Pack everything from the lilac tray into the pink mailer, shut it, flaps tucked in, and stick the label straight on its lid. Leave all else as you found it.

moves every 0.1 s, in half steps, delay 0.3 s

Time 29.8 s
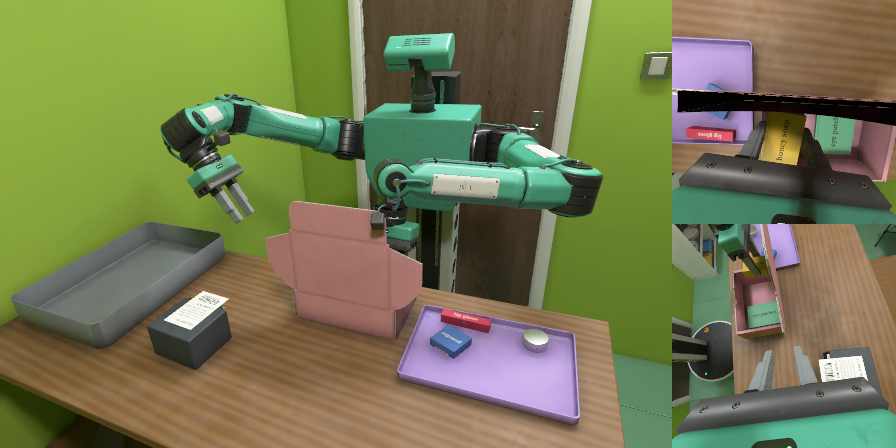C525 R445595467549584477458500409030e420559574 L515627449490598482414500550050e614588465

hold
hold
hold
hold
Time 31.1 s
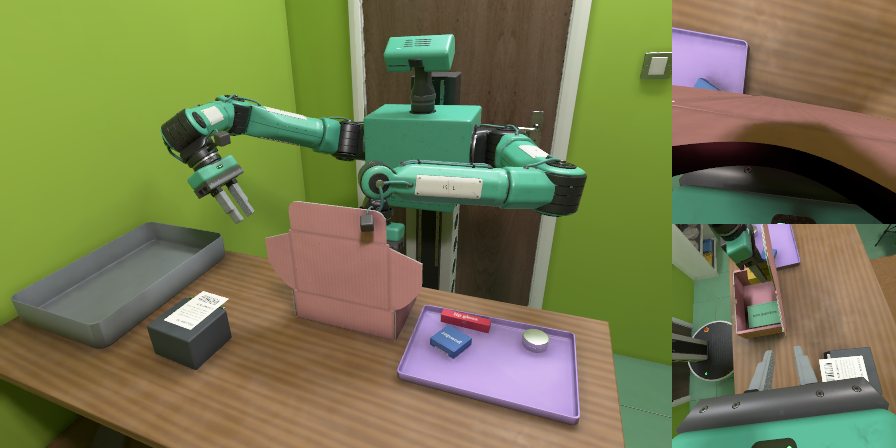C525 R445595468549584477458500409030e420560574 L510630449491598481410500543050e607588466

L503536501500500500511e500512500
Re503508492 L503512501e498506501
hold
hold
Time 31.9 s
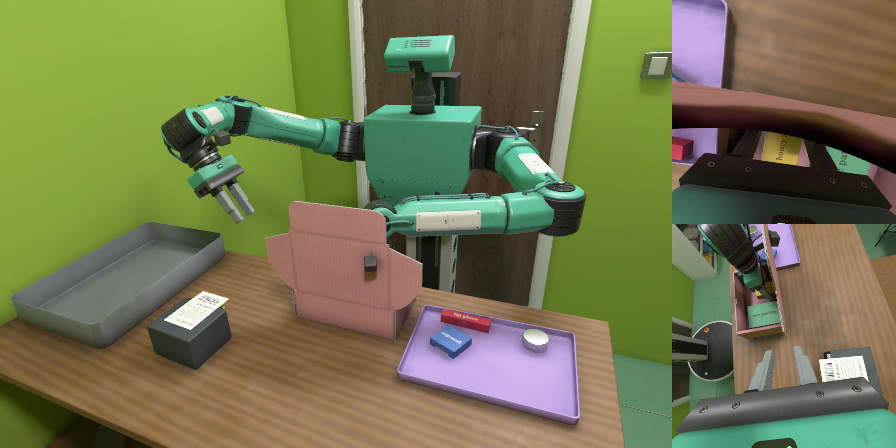C525 R445595467549584477458500409030e420560574 L511650450491598481409500542061e608598465

L504406500
L514404498
L544426491e533462500
L579458481
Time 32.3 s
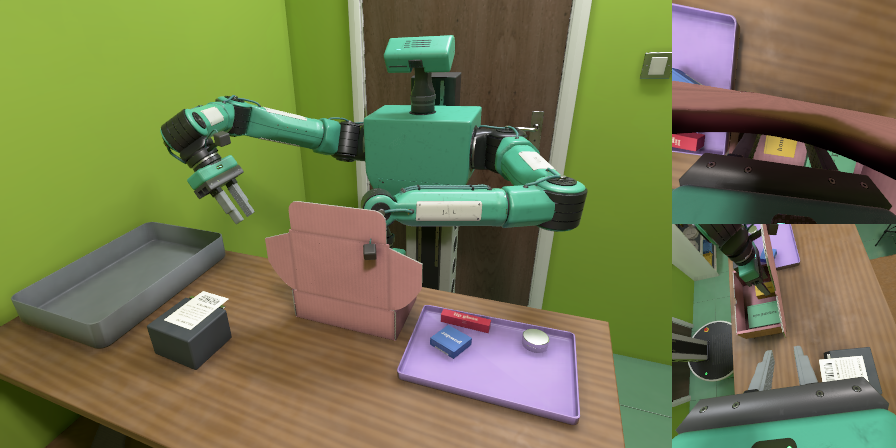C525 R445595467549584477458500409030e421560574 L511641450491598481409500542061e608595465

L606486473
L620500465
L619510463
L612512462500500500503e595508516
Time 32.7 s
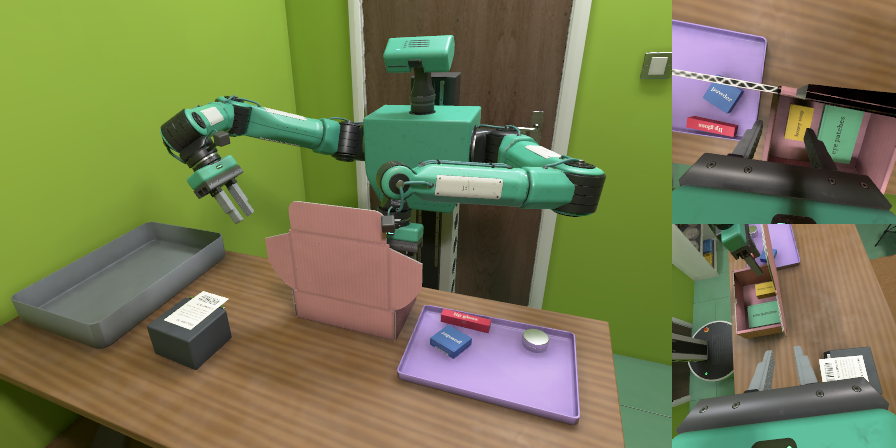C525 R445595467549584477458500409030e420560574 L522627447491598481409500542061e616588465

L610514461
L612514462
L614516461
L615514458
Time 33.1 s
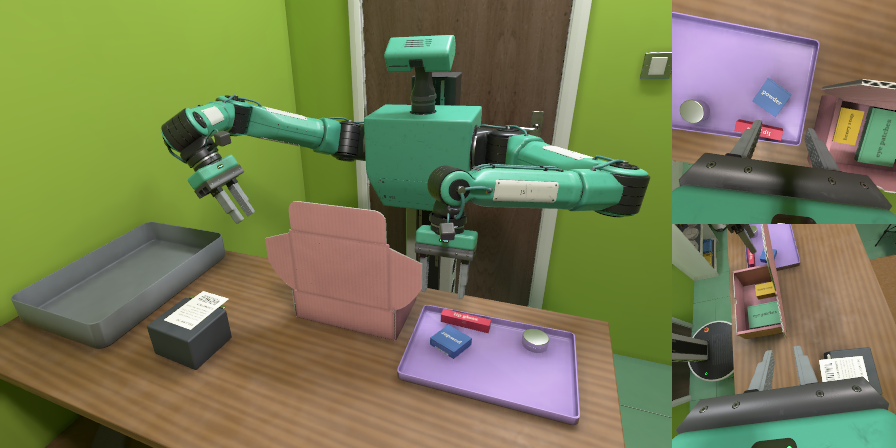C525 R445595467549584477458500409030e420560574 L547630438491598481409500542064e639590467

L611516460e572508533
L602518464
L580526472
L554534484
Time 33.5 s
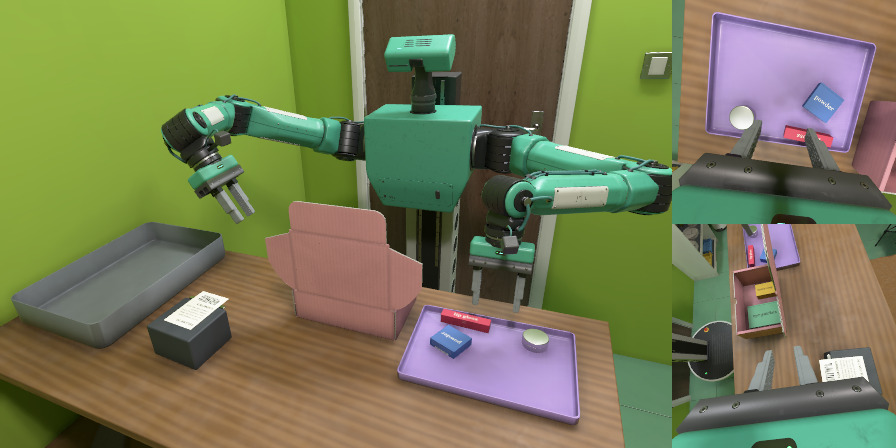C525 R445595467549584477458500409030e420560574 L568633430491598481409500542064e658594474

L525530493
L506520499
L499510503
hold
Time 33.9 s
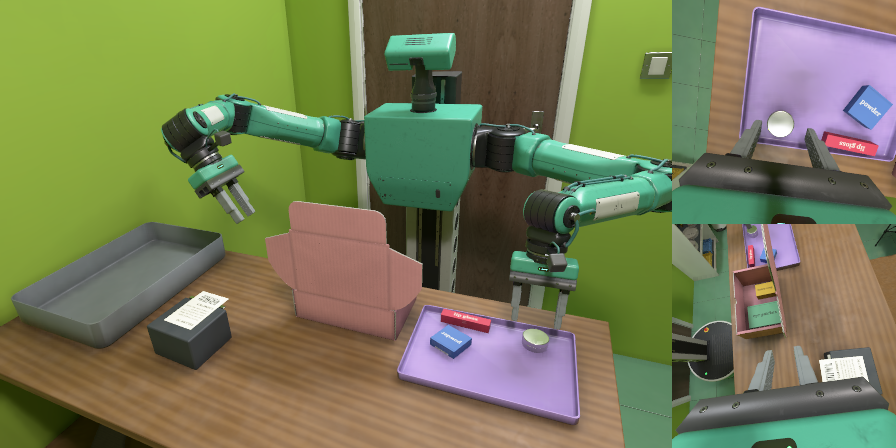C525 R445595467549584477458500409030e420560574 L586640424491598481409500542064e670596480

hold
hold
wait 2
L499496503
hold
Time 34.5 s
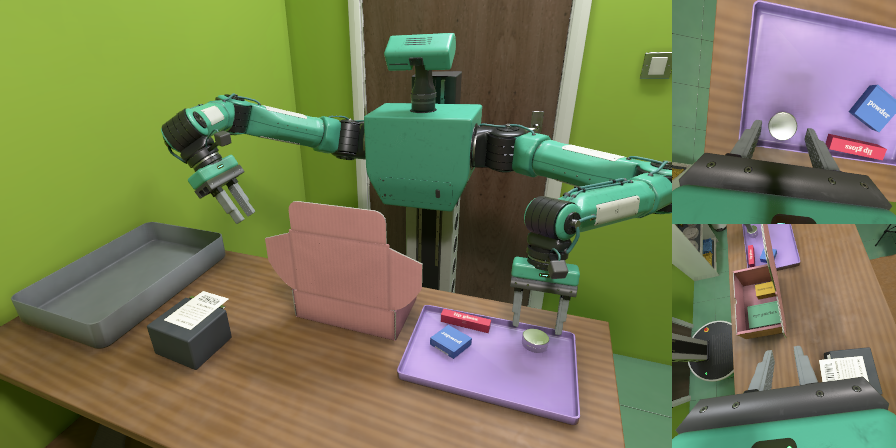C525 R445595467549584477458500409030e420560574 L586642424491598481409500542064e671597481

hold
L499498503
hold
L499500503
L501512502
L503526501
L503538501
L503542503
L501528502
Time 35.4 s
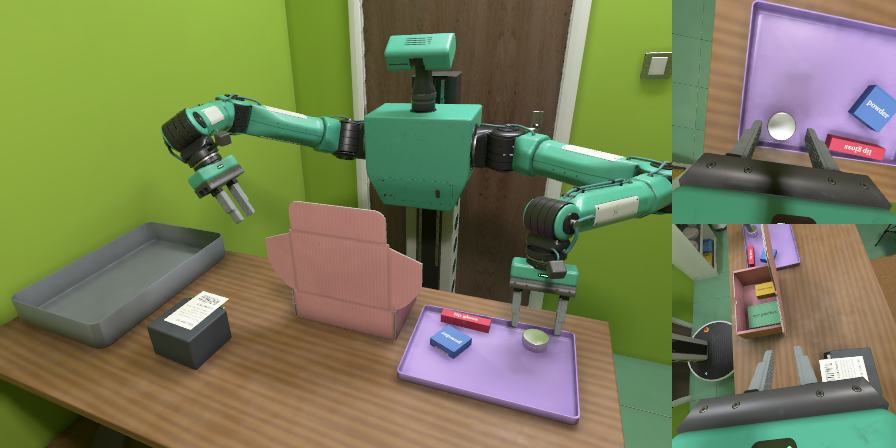C525 R445595467549584477458500409030e420560574 L586643424491598481409500542064e671597481

hold
hold
L501496502500500500496
hold
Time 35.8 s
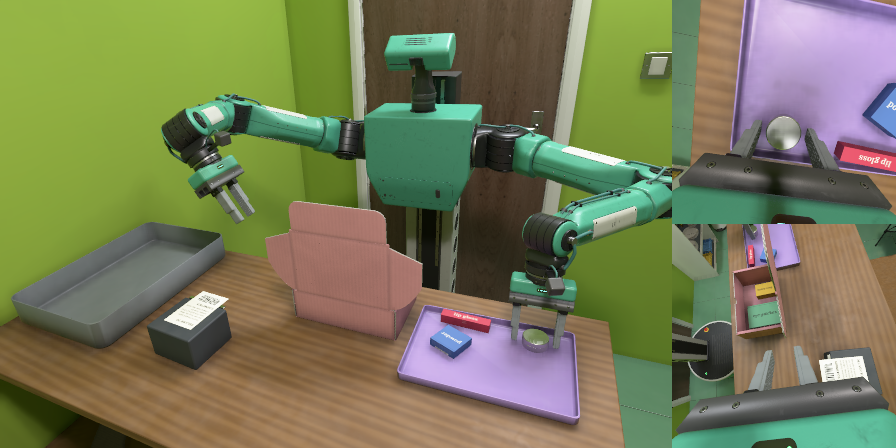C525 R445595467549584477458500409030e420560574 L586651423491598481409500542064e671600481

L501498502500500500496
hold
L499498503500500500496
hold
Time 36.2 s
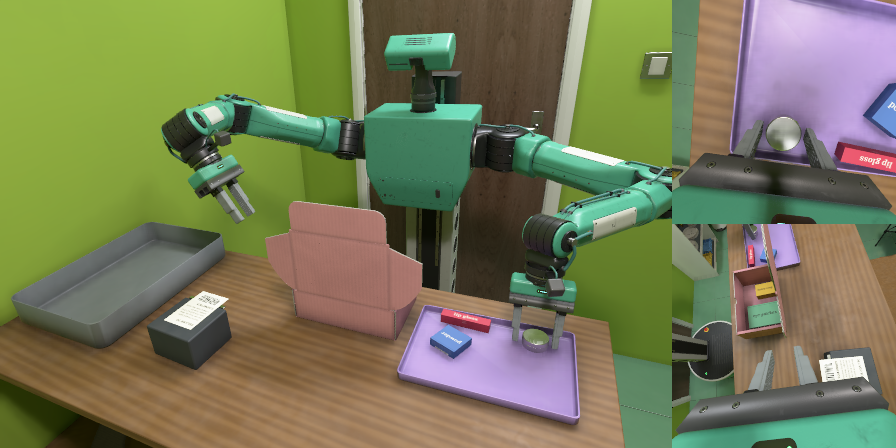C525 R445595467549584477458500409030e420560574 L586651423491598481409500542060e671600481

L501496502500500500496
hold
L501498502500500500496
hold
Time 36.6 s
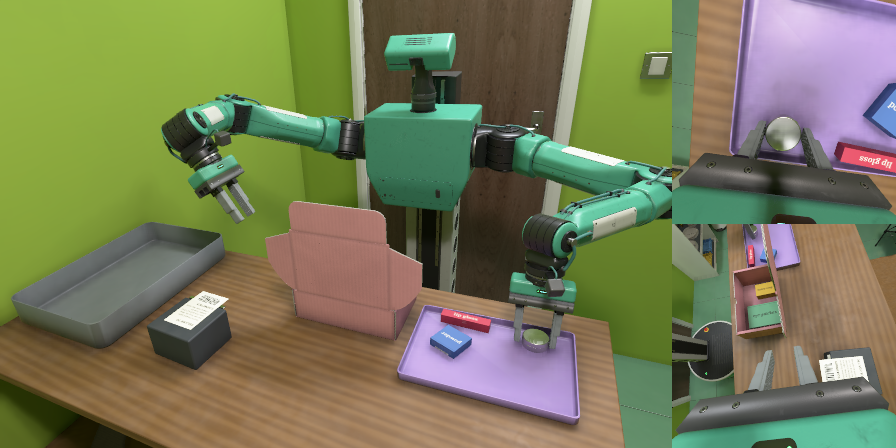C525 R445595467549584477458500409030e420560574 L586651423491598481409500542052e671600481

hold
L499498503500500500496
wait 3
L499468503
L492438506e490476492
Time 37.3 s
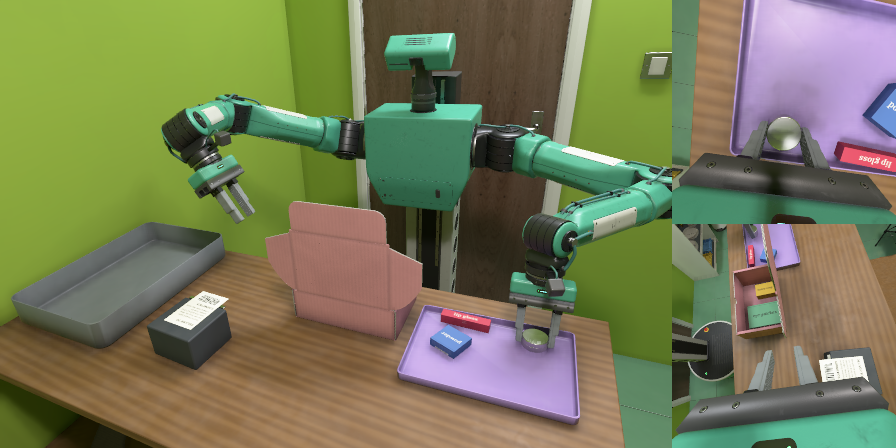C525 R445595467549584477458500409030e420560574 L586650423491598481409500542047e671600481

L464432521e476474482
L433444537e454482473
L408456549e438482467
L396464557
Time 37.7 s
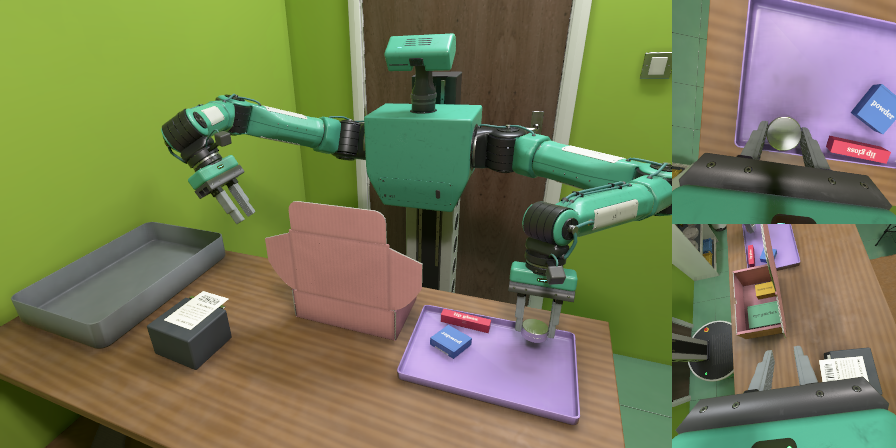C525 R445595467549584477458500409030e420560574 L585643424491598481409500542047e671598481

L392468561
L392468561
L392472561
L392476561e402480473
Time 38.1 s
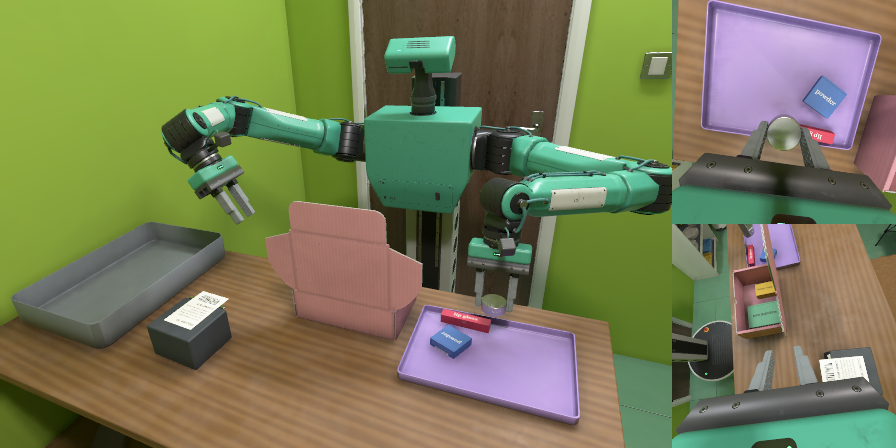C525 R445595467549584477458500409030e421561574 L565634435491598481409500542047e659594474

L392484563
L393488565498502501500
L393494565
L393498565e389494494
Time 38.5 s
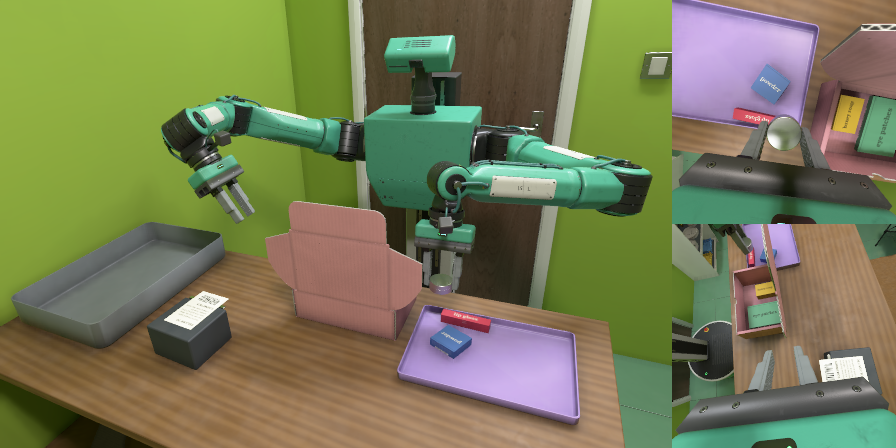C525 R445595467549584477458500409030e421560574 L542629447492598482409500542047e640590468

L393500565500500500500e388488501
L397500563
L411500554
L430500543
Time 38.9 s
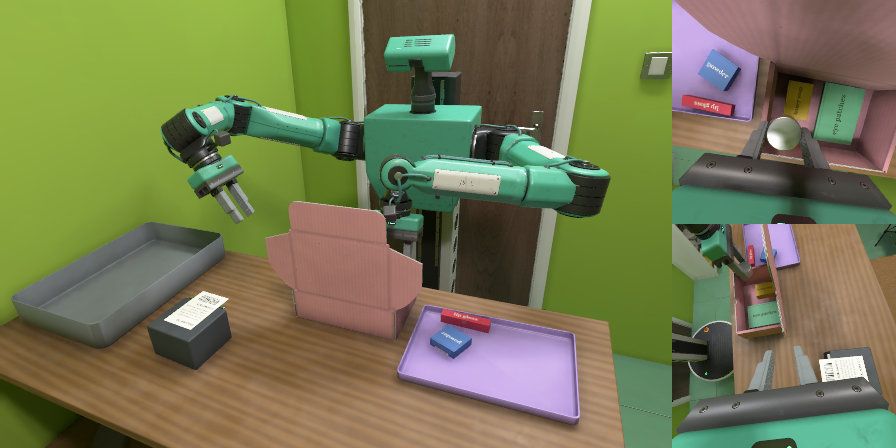C525 R445595467549584477458500409030e420560574 L519628461492598481409500543047e618588465

L458498528
L479498516
L494498507
L499498503
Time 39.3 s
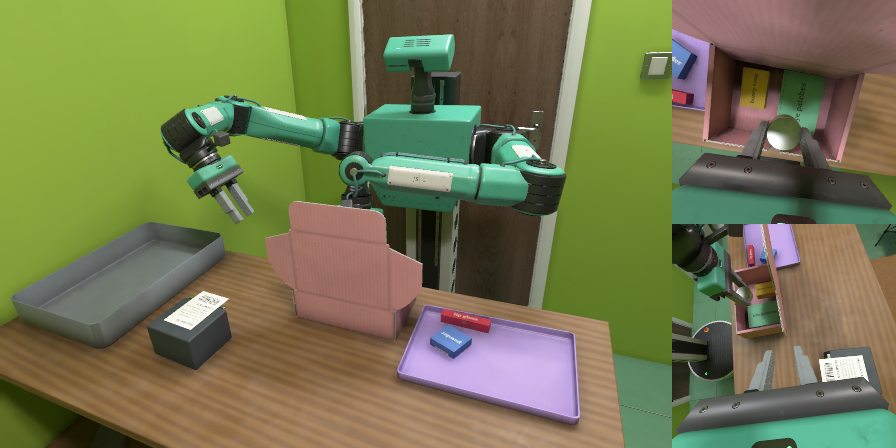C525 R445595467549584477458500409030e420560574 L501629471492598481409501542047e597587467

hold
L503498501
hold
hold
hold
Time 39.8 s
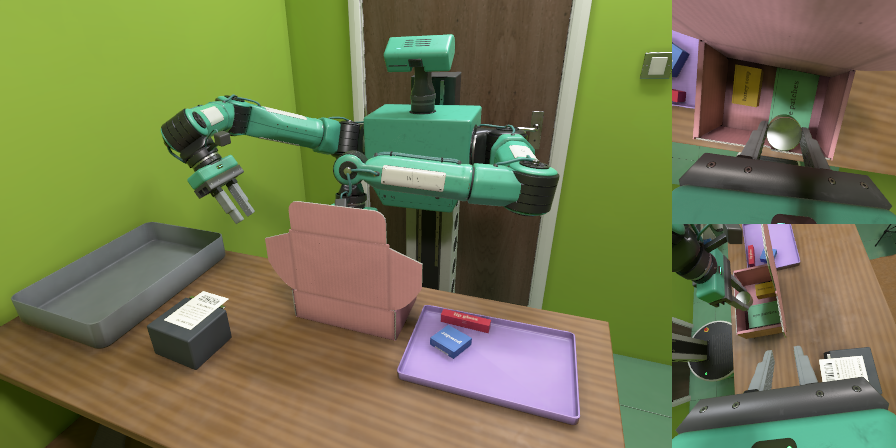C525 R445595467549584477458500409030e420560574 L499629473492598481409500543047e594587468

hold
L504498500
hold
L504498500
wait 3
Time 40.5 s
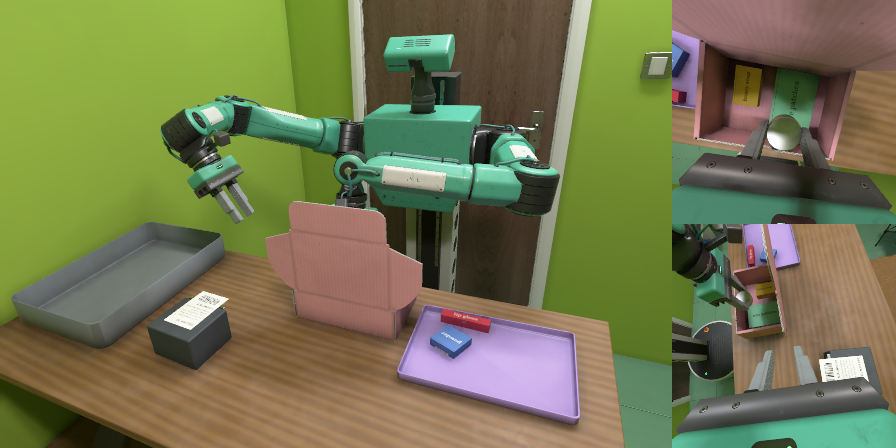C525 R445595467549584477458500409030e420560574 L499629472492598481409500543047e594587468

L501530497
L501562493498498501500
L501580493e501540497
L501576497e501538497
L503556501e499530498
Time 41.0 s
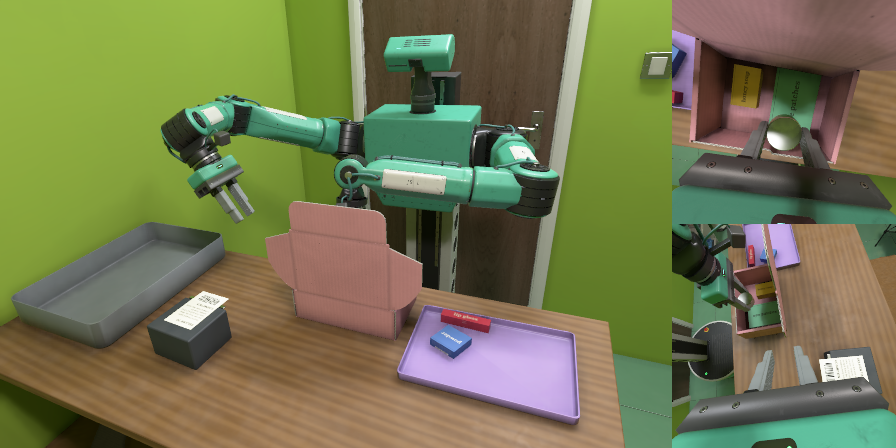C525 R445595468549584477458500409030e420560574 L499633472492598481409500542047e594588468

L503532503500500500511
L503512503
L503500501
hold
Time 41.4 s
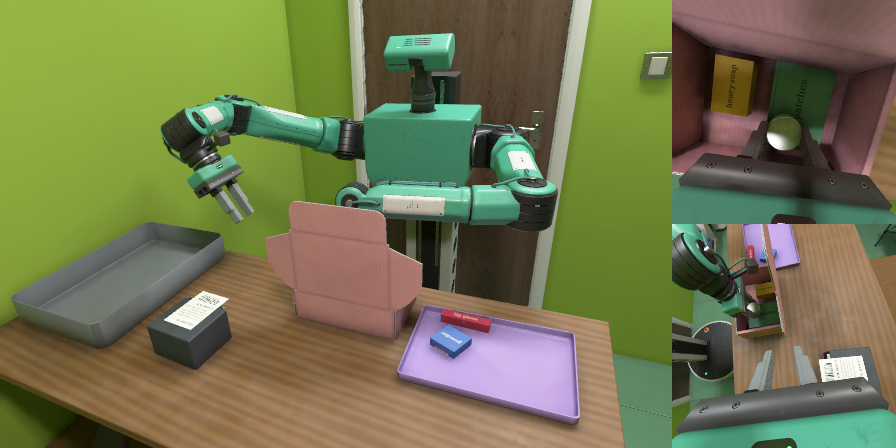C525 R445595467549584477458500409030e420560574 L499647471492598481409500542047e595596467

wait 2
L503468501
L503434501
L505410497
L516408491500502500503e507452501
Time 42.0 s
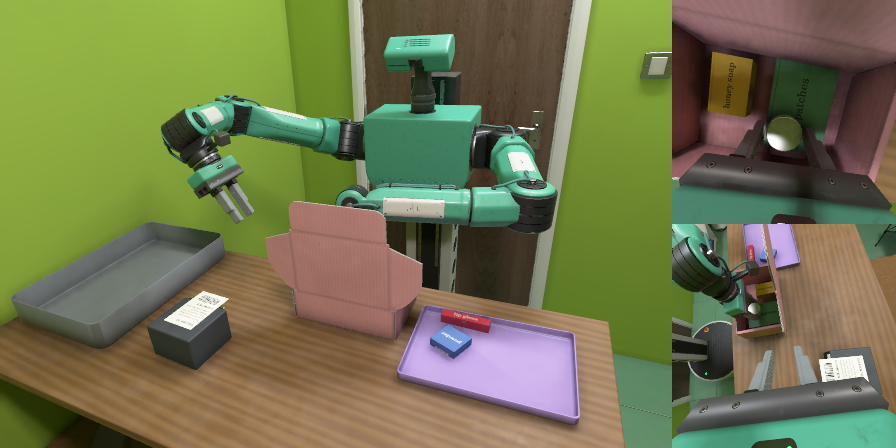C525 R445595467549584477458500409030e420560574 L499648471492598481409501542058e595597467

L541432470500510500500
L568464447501518502503
L587488431503520501500
L594496426502522499503
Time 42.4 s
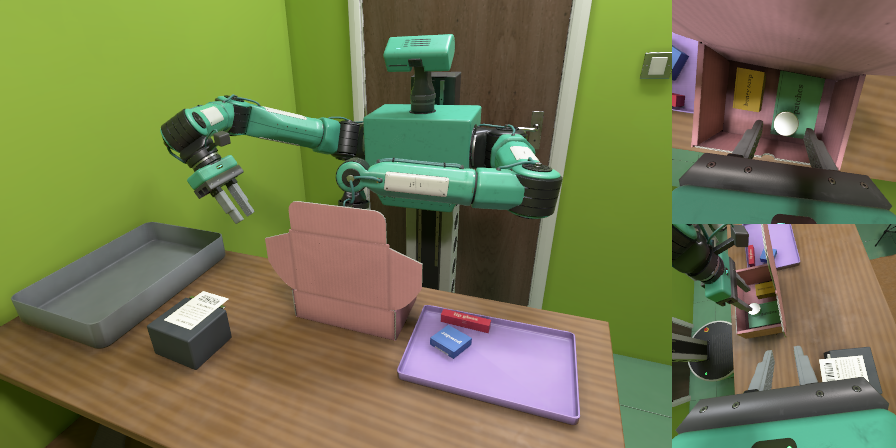C525 R445595468549584477458500409030e420560574 L501630470491598481410501543061e596588467

L595498428500522500500e596506498
L591500430500522500503
L586502429500522500500
L580510430500522500503
